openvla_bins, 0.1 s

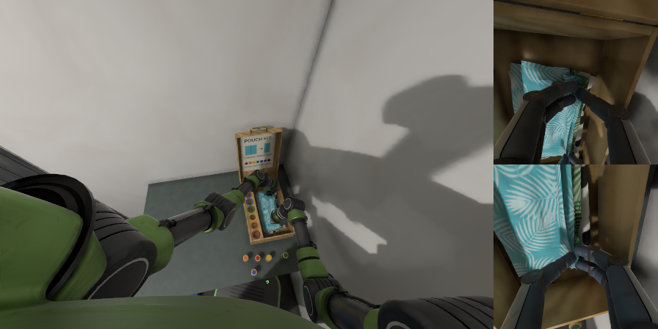R 187 325 956, 18 54 82, 97 -24 -6, 0, tips 0 -8 145, 12 6 145, -12 6 145. L 156 178 1060, 18 54 82, 97 -24 -6, 0, tips 0 8 144, 12 -6 144, -12 -6 145. Base. Camera 1016, 0 -58 -82

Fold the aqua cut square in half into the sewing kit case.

128 128 128 128 128 128 49 128 128 128 128 128 128 128 128 128 128 128 128 128 128 128 50 128 128 128 128 128 128 128 128 128 128 128 128
